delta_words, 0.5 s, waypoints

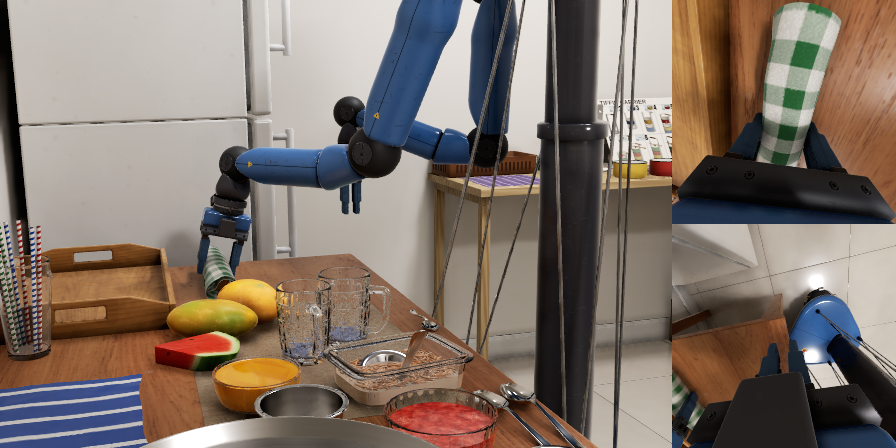R 28 304 1814, -1 100 -1, 97 1 23, 16. L -256 387 1577, -23 97 -6, 94 24 22, 54. Base. Camera 1176, 0 18 98, 100 2 0

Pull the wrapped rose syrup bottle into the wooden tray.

R down 1 tipaway 0 L left 10 up 70 near 10 tipaway 0 close 6 B500500500
